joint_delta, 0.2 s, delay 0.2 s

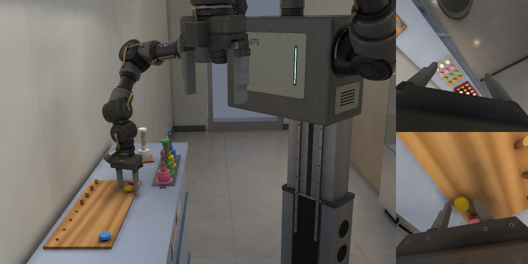R joints 69 78 -118 105 -43 -16 -95, 296 -533 35, 0 0 -100, 45 -89 0, 52. L joints 137 15 -133 78 -75 49 142, 576 236 524, 0 0 -100, 0 100 0, 110. Torso joints 907. Base. Camera 1051 740 657, -63 -73 -28, -75 66 -3

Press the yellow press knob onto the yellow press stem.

R492494498491510501497473 B500500500
